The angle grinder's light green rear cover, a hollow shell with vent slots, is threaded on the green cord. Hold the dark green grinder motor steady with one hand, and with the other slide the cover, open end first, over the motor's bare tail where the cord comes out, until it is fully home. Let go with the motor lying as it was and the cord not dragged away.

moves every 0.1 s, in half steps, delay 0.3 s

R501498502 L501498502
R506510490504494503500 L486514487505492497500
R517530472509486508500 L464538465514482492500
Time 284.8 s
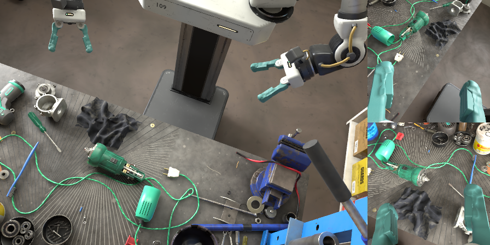C565 R444669376503559420403482483072e471569442 L556657351420559490493506600072e580567405

R524546457516480512500 L447558447519474489500
R525550451517480513500 L442564441521468488500
R525548451516478512500 L443564440520466486500
R526548453516476512500 L443562443518466487500
R527548455515476510500 L444562445516466488500
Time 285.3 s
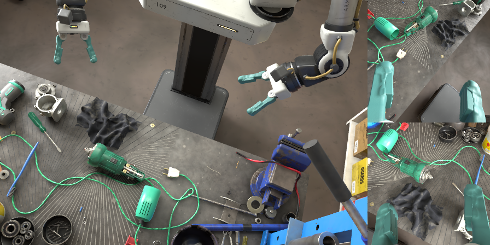C565 R448675370507565425406478473072e466572439 L549665344424564487481497598072e579569399

R526546456513476511500 L444562445517464490500
R526546456513476511500 L443562443517462490500
R526546456515476510500 L443560443515464489500
R527548455515476510500 L443562443513464490500
R527548455514476508500 L444562442514462492500
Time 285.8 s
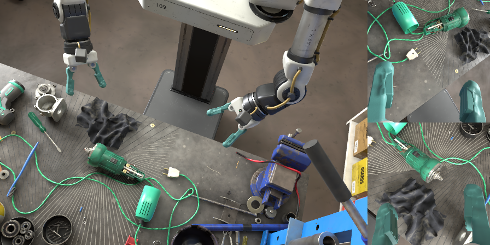C565 R454688357515575436416474451072e457579429 L535681329435573478453485587072e573575384

R526546456513474507500 L444562442512460493500
R526546456513474507500 L444560442512462493500
R527546455511474508500 L443562443509462492500
R527548455511474508500 L443560443509460492500
R526546456513472507500 L443560443509460495500
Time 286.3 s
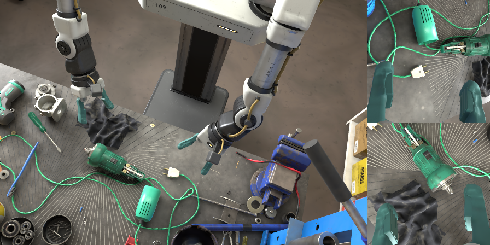C565 R460700346522583449431476432072e454589415 L521696314449581470428479566072e563587371

R526546456512472505500 L444560442507460496500
R527546455512472505500 L444562442507460496500
R526548456511474503500 L443560440504460495500
R521534468506480503500 L453542458503470496500
R510516485 L474518482499484498500
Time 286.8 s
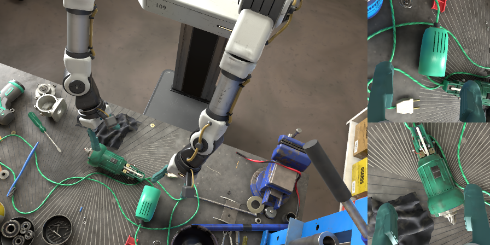C565 R466713334528589464450481415072e465600397 L507712299463586464410478538072e548605365

hold
R502496503500500500500 L501496502
L501498502
hold
hold
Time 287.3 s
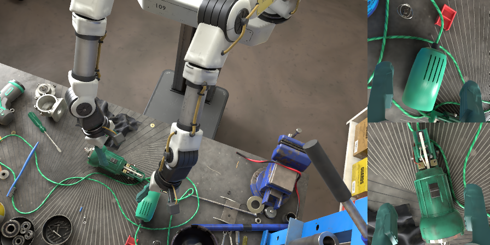C565 R469719328530591471461484409072e471610390 L499719292472587460405479522072e532622370

hold
R502496503 L505496504
hold
hold
hold
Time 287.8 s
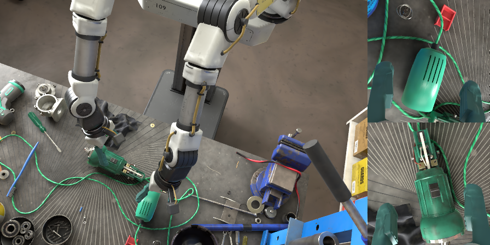C565 R469719328531591472461485409072e471610390 L499720292472587460405479522072e531622370

R497526495 L491522500500508500500
R492554491 L479546500499514498500
R491568492 L478562501499514498500
R490560494 L481562504
R492550498 L487554505
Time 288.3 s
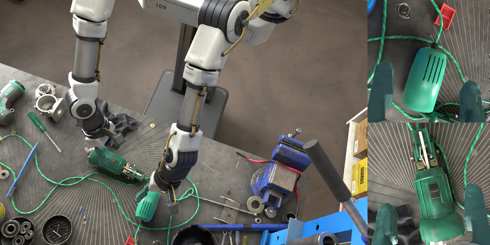C565 R469722328531591472461485409072e471611389 L498722292471587461405479524072e532623369

R495538498 L492544507
R497526499498500501500 L494530506
R497518499 L498520505
R498510501 L499510503
R500504500500500500460 L501504502498500501460
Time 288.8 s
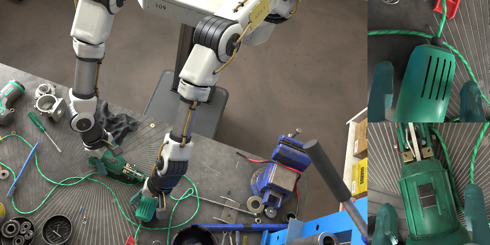C565 R467735326531591472461485409072e469625386 L494736292470587462406480529072e532639368

R501502502500500500460 L501502502498500501460
R501500502500500500460 L502500503500500500460
L502500503
R501498502498500501460 L502498503500500500460
R500498500498500501490 L501498502500500500490
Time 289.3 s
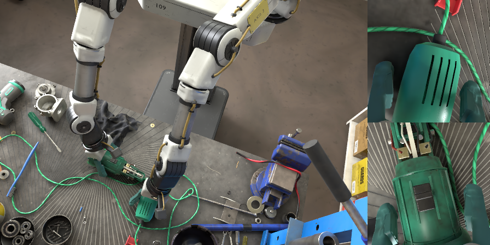C565 R466738326531591472461485409071e468628386 L494738292469587461406480529072e532642369

R500498500500500500490 L503498501500500500490
R500498500500500500490 L503498501500500500490
hold
hold
hold
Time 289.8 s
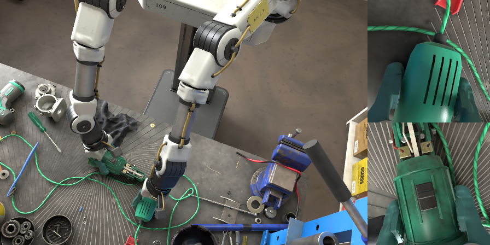C565 R466738326531591471461484409052e468629386 L494738293469587462406480529053e532643369

hold
R498494501497500495500 L508486507499486507500
R498490501496500489500 L515474510500470512500
R497486502494500485500 L518468515501462513500
R497484502491500484500 L518472515500460512500
R497482504492500486500 L520478516497458511500
R499482503492500486500 L523484517497458511500e545462466
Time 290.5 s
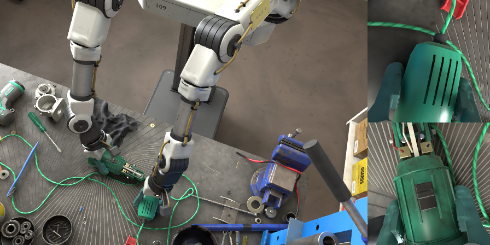C565 R466737326535589470460485409052e466629387 L495736293470586458405475517053e532638368

R499484503494500490500 L521486518497460511500e561472457
R499486503495502491500 L518486515496462514500
R500488504497500495500 L516490516493460513500
R498486505498500497500 L514496517492460511500
L513498518494460510500
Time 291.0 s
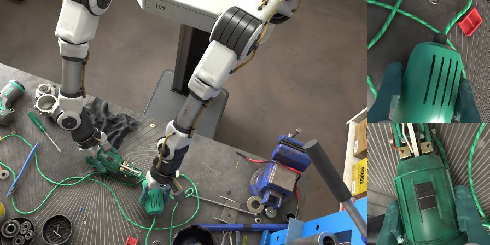C565 R466735326545582465459484410052e460630390 L499732296479582447407466484053e539627363

L514498517494460510500
L515498519492460509500
L514498520491458508500
L511498519491460508500
L508498518490460506500
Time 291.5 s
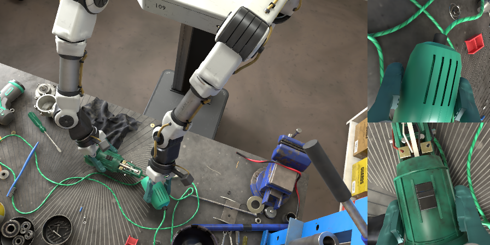C565 R465734326547581464458484411052e459630391 L502731300491578437421456456053e542626362

L508498518490460506500
L508498518490462506500e471518521
L508498514493474504500
hold
hold
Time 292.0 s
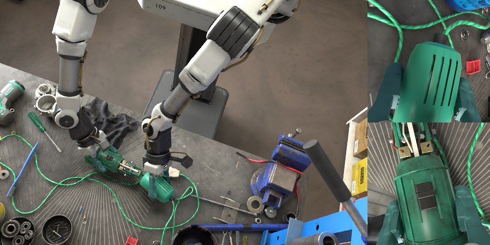C565 R465734326547581464458484410052e459630391 L504731304510572431443447437053e537628364

hold
hold
hold
L502496503
R502490503
hold
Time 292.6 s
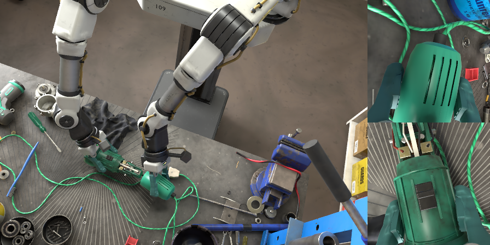C565 R465734326547581464458484410052e459630391 L504731305515571431449446434053e534629366

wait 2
L489498509500498500500e491508508
L475496512e477510520
R500492504 L463496516501498502500e473512525
L465500515e473518525
L473498513
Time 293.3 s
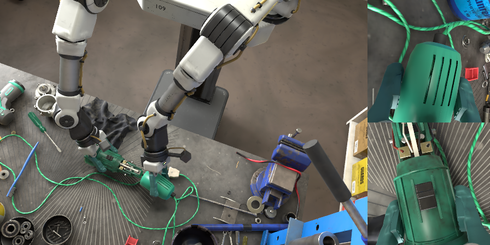C565 R465734326547581464458484410052e459630391 L503731305515571431449446434053e534630367

L484498512
L495496512
L500498516
L498498517498496501500
L494498517498490501500
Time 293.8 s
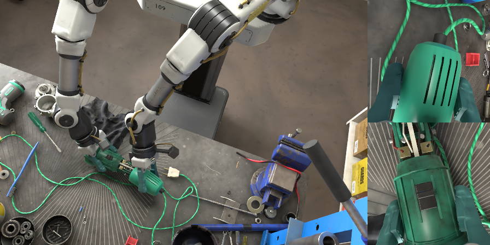C565 R465734326547581464458484410052e458630391 L496731308515571431450446433053e528632372

Re500500500 L484500520498484501500e481526520
L474500524498480501500e476534530
L467500528498480501500e476540532
L464500530498484501500e482542529
R507494501 L470500524e484536525
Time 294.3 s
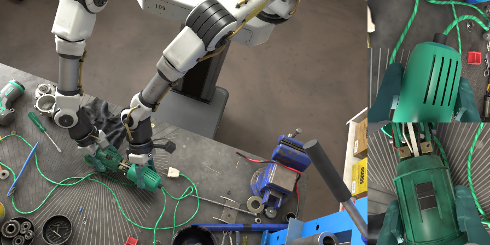C565 R465734327547581464458484410052e458630391 L494731311519570432454445430053e526633374

R509492500 L476498518500496500500e490528519
R516492496 L480498514e492524518
R520492495 L480498514
R520490495
R517490497
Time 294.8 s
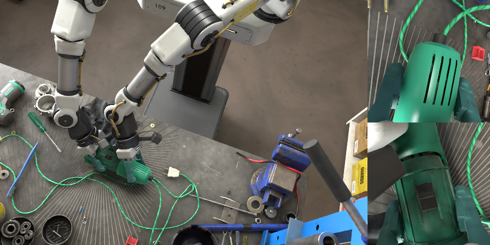C565 R465734326547581464458484410052e458630391 L487732316527570433462444426053e522641380

R512490500 L497496506
R503492505 L505494502
L507494501
R500492504499500498500
hold
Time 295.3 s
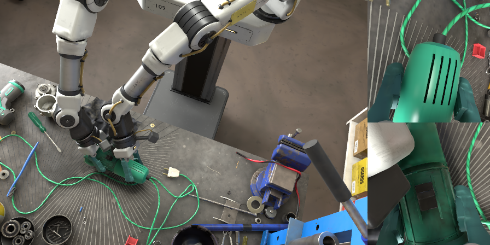C565 R465734326545582464458484411052e459629391 L485732316528570434462444426053e521643382

hold
R504494503
L500496504
R505492502 L497494506499500498500e493510513
R511492499 L490494510498502497500
R522490494 L482494513
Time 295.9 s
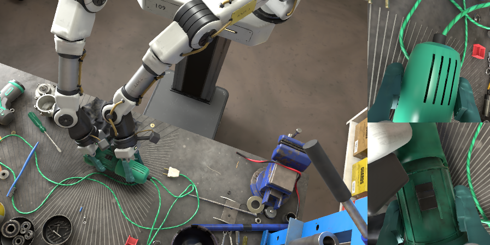C565 R465734327547581464458484411052e458630391 L486732316527570434462444426053e521642381

R526490492 L480496514
L480496514
R520490495 L490494510
R508492502 L503492505
R501492506 L508492502e493488508
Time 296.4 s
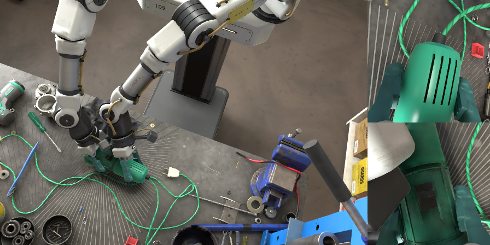C565 R465734326545581464457484411052e458629391 L485732316529569433461445426053e520644383

R498494505 L507494501e496494505
L506494499499500503500
L506496499
hold
L504496503500500500500
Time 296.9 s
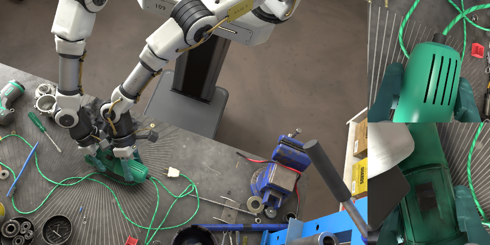C565 R465734326547580464457484411052e458630391 L485732316528569433461445427053e519643384

hold
hold
hold
hold
L505496502500500500514
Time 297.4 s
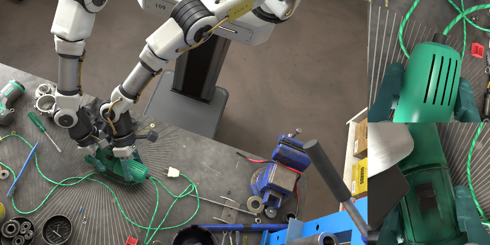C565 R465734326547580464458484411052e458630391 L485732316528569433461445426053e519643384

hold
hold
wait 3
L506490506
L516468516499502503500e486448515
R502492503501500502500 L528442525499502503505
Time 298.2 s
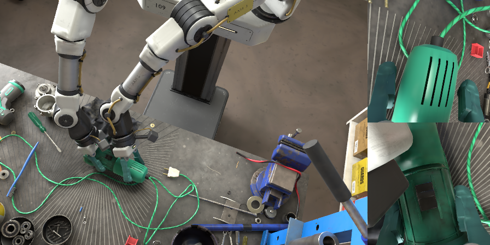C565 R465734327547581464458484411052e458630391 L485732316529569433461445426067e519643384

R504496503501500506500 L548422528
R505498502504500511500 L562414525
R509500500505500513500 L573412512
R509498500505500513500 L573418503
R505496502503500510500 L558434497
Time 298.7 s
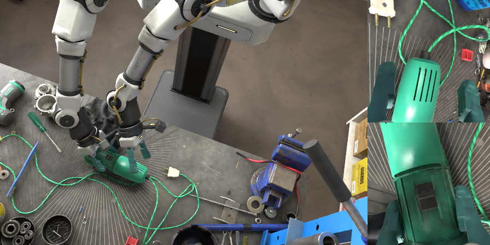C565 R465735327544582465458484411052e459630391 L491720321527569433461444427067e516627388

R503498501503500505521 L540452498
R501498502 L522474499
hold
hold
L503498501
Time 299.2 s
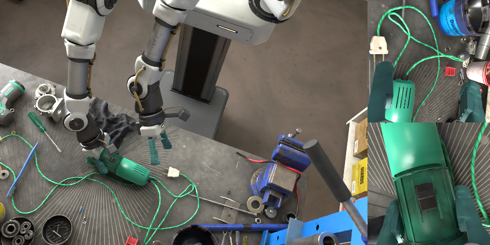C565 R466737326538587468459485410052e463629388 L504705321527569433461444427072e520606392

hold
R502490503
R502464508
R499434514
R494412522
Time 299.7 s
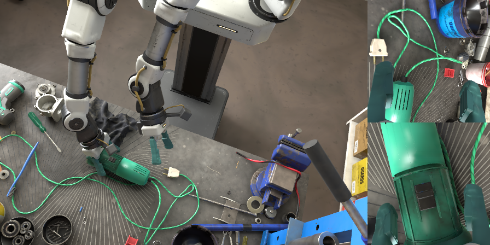C565 R466736326538587468459485410072e463629388 L505704321527569433461444427072e521605392

R488402527
R480406530
R478422526
R487454517
hold
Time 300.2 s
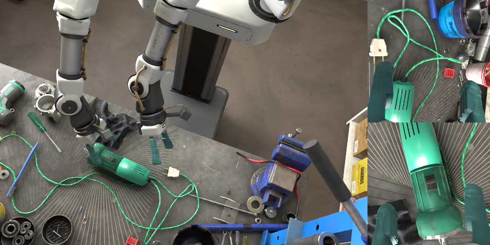C565 R464718330537587467459484410072e463613392 L505704321527569433461444427072e521605392

hold
hold
R504498503
hold
hold
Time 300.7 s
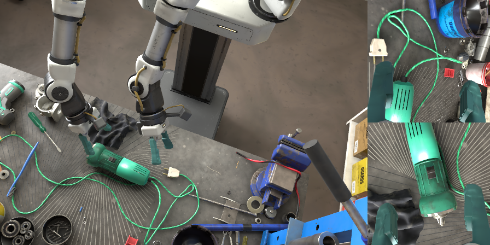C565 R461711333538587468459484410072e463605396 L505704321527569433461444427072e521605392

hold
hold
hold
hold
hold
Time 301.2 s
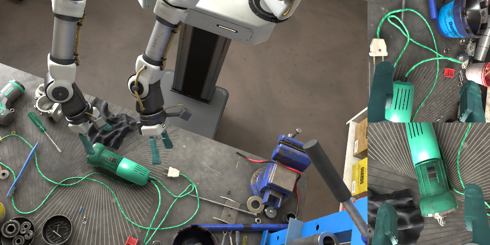C565 R461711333538587468459485410072e463605396 L505704321527569433461444427072e521605392

hold
hold
hold
hold
hold
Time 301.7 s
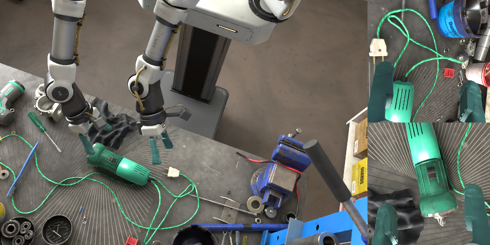C565 R461711333538587468459485410072e463605396 L505704321527569433461444427072e521605392

done
